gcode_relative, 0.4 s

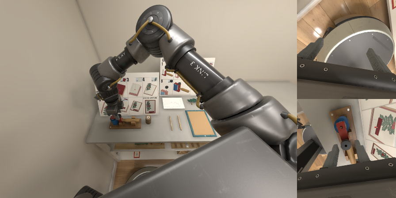R 488 18 939, 0 0 -100, 92 -40 0, 40. L 114 251 378, 12 -23 -97, 36 -89 26, 110. Head -22 49. Camera 123 -29 1445, 61 -25 -75, -37 -93 0

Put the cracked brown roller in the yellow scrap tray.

T1 G91 G1 X-22.5 Y-67.1 Z-7.4 A11.4 B-4.9 C0.6 S40.3
